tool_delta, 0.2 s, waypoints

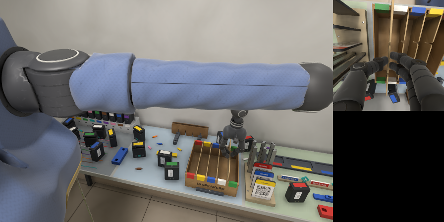R 322 769 847, -2 100 1, -96 -2 27, 0, tips 0 -11 176, 15 11 178, -15 11 178. Base. Camera 923, -1 51 86, 100 1 0

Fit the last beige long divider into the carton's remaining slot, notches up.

R500500518t500508496i500493497m500493497
